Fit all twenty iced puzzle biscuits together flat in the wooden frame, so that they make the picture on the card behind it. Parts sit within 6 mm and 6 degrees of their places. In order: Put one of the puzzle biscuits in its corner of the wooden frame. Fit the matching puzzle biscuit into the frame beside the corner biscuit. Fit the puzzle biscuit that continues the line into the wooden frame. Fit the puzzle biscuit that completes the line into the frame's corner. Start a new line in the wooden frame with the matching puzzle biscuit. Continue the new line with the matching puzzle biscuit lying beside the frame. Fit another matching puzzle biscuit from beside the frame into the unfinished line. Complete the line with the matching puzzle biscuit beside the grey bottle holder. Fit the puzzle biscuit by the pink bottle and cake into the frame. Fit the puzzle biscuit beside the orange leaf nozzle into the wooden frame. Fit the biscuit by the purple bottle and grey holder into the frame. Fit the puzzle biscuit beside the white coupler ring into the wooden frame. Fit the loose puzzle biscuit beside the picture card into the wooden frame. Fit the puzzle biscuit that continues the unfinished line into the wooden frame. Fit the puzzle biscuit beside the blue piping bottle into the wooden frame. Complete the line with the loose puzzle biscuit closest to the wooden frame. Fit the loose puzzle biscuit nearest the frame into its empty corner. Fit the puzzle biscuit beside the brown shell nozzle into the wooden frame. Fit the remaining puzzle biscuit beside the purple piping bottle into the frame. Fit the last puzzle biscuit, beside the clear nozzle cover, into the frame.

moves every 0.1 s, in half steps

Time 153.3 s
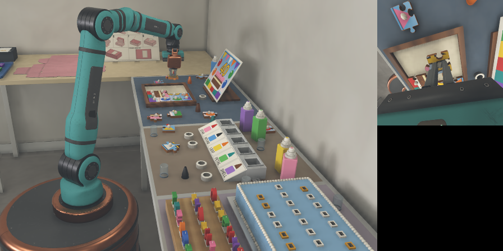C524 R481652759501600499599499515012

R497504627
R497514620
R497526604
R498540574503500500500
R499552543
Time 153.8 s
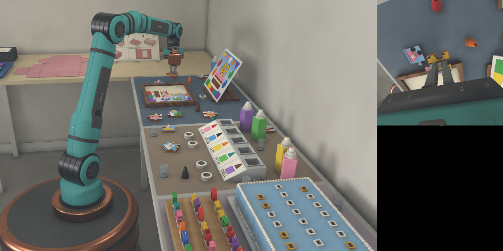C524 R481656784500600499599500515012

R499550516
R498542504
R499524498
hold
hold
